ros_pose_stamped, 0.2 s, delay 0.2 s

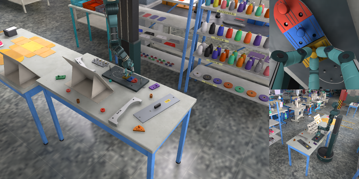R 204 287 59, 2 -4 -100, 57 -82 4, 9, tips 0 -13 151, 11 7 152, -10 6 152. Base. Camera 1379 1458 1204, -58 -53 -62, -67 74 -1
pose: {position: {x: 0.2039, y: 0.2868, z: 0.0590}, orientation: {x: 0.954, y: 0.298, z: 0.002, w: 0.021}}
gripper: {position: 0.0086}
thumb: {thumb_x: 0.0000, thumb_y: -0.0133, thumb_z: 0.1513}
index: {index_x: 0.0113, index_y: 0.0065, index_z: 0.1517}
middle: {middle_x: -0.0100, middle_y: 0.0058, middle_z: 0.1522}
base: {forward: 0.0000, left: 0.0000, turn_left: 0.000}

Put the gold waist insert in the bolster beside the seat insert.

pose: {position: {x: 0.2036, y: 0.2880, z: 0.0485}, orientation: {x: 0.954, y: 0.298, z: 0.003, w: 0.021}}
gripper: {position: 0.0000}
thumb: {thumb_x: 0.0000, thumb_y: 0.0001, thumb_z: 0.1433}
index: {index_x: -0.0067, index_y: -0.0065, index_z: 0.1388}
middle: {middle_x: 0.0080, middle_y: -0.0062, middle_z: 0.1392}
